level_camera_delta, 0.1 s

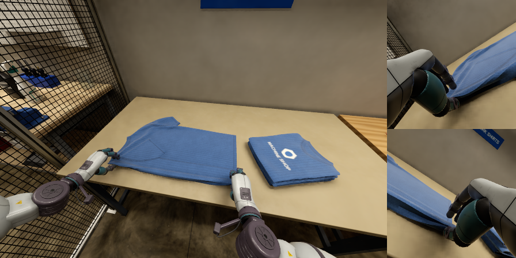R 179 562 270, 10 82 56, 14 -57 81, 22, tips 22 37 152, 30 79 155, 6 79 154. L -404 565 378, 9 82 57, -14 58 -81, 21, tips 21 -37 153, 30 -79 155, 6 -79 154. Base. Head 10 42. Camera 601, 0 67 74, 100 0 0

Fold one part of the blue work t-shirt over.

R500499498500500500525t499488500i500512499m500513500 L500499498500500500526t501513500i500487499m500487500 B500500500
